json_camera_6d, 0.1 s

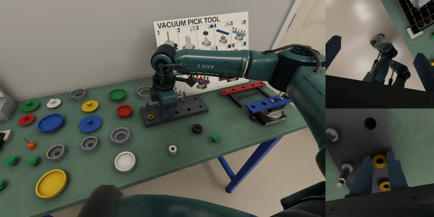R 5 15 574, 0 71 70, 31 67 -68, 22. L -524 179 154, -1 70 71, 46 -63 63, 110. Base. Head -18 45. Camera 452, 0 -71 -71
{"right": {"position": [0.005, 0.015, 0.574], "rotation": [0.949, -0.222, 0.222, 0.314, 0.667, -0.675], "gripper": 0.022}, "left": {"position": [-0.524, 0.179, 0.154], "rotation": [-0.888, -0.333, 0.318, 0.460, -0.630, 0.626], "gripper": 0.110}, "base": [0.000, 0.000, 0.000], "head": [-0.315, 0.787]}

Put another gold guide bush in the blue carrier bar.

{"right": {"position": [0.005, 0.014, 0.573], "rotation": [0.949, -0.221, 0.223, 0.314, 0.668, -0.674], "gripper": 0.000}, "left": {"position": [-0.524, 0.179, 0.154], "rotation": [-0.888, -0.333, 0.318, 0.460, -0.630, 0.626], "gripper": 0.110}, "base": [0.000, 0.000, 0.000], "head": [-0.313, 0.787]}
